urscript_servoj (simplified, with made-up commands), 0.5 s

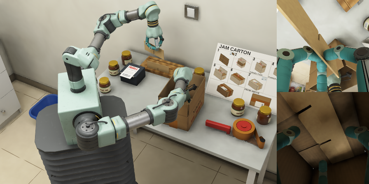R joints 85 -11 -91 55 -127 109 -54, 524 124 43, -4 -2 -100, -8 -100 3, 88, tips 0 -52 146, 44 26 147, -45 26 146. L joints 113 66 -90 94 -123 133 15, 457 413 264, 5 -11 -99, 84 54 -2, 0, tips 0 10 132, 5 -5 132, -5 -5 131. Torso joints 305. Base. Camera 153 -1205 1380, 8 75 -65, 98 -17 -7
right: servoj([1.4832, -0.1996, -1.5859, 0.9543, -2.2229, 1.8939, -0.9463])
right: rq_move(97)
right: set_thumb([0.000, -0.052, 0.146])
right: set_index([0.044, 0.026, 0.147])
right: set_middle([-0.045, 0.026, 0.146])
left: servoj([1.9789, 1.1530, -1.5711, 1.6373, -2.1522, 2.3130, 0.2613])
left: rq_move(255)
left: set_thumb([0.000, 0.010, 0.132])
left: set_index([0.005, -0.005, 0.132])
left: set_middle([-0.005, -0.005, 0.131])
set_torso([0.305])
set_base([0.000, 0.000, 0.0000])

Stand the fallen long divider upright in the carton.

right: servoj([1.5061, -0.2330, -1.6563, 0.8798, -2.1569, 1.8891, -1.3103])
right: rq_move(93)
right: set_thumb([0.000, -0.053, 0.146])
right: set_index([0.045, 0.027, 0.147])
right: set_middle([-0.046, 0.027, 0.146])
left: rq_move(227)
left: set_thumb([0.000, -0.010, 0.116])
left: set_index([-0.017, 0.010, 0.106])
left: set_middle([0.017, 0.010, 0.106])
set_base([0.000, 0.000, -0.0001])
